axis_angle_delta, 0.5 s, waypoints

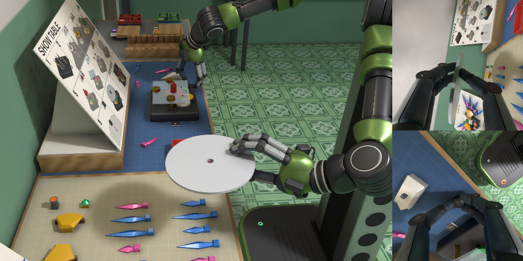R 423 -258 18, 0 0 -100, -76 65 0, 11, tips 0 -16 144, 12 13 146, -12 13 146. L 384 335 177, 88 -45 17, 15 -8 -98, 0, tips 0 9 144, 12 -7 146, -12 -6 146. Base. Camera 528 928 625, -9 -83 -56, -100 9 2

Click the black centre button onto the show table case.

right position: 0.0 0.0 3.0; gripper: 0.0; thumb: 0.0 1.8 -0.9; index: 0.0 -1.6 -0.7; middle: 0.0 -1.6 -0.7
left position: 0.0 0.0 0.0; rotation: 0.38 -0.93 0.01 0.1; thumb: 0.0 -2.5 -1.4; index: 0.0 2.6 -1.6; middle: 0.0 2.3 -1.3
base: 0.0 0.0 0.0
